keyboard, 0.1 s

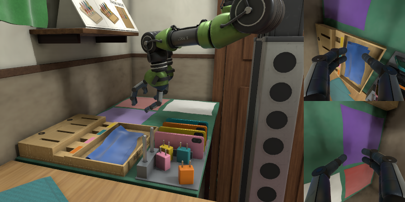R -5 230 1037, -49 87 10, -85 -50 16, 35, tips 0 -27 146, 12 26 147, -12 26 147. L -40 231 846, -50 86 10, 85 51 -16, 36, tips 0 27 146, 12 -26 147, -12 -26 147. Base. Camera 350, 0 25 97, 100 1 0

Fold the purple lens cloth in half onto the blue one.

R> a2 f1 w1 L> a2 f1 w1 x1 B 13 -11 -2.4
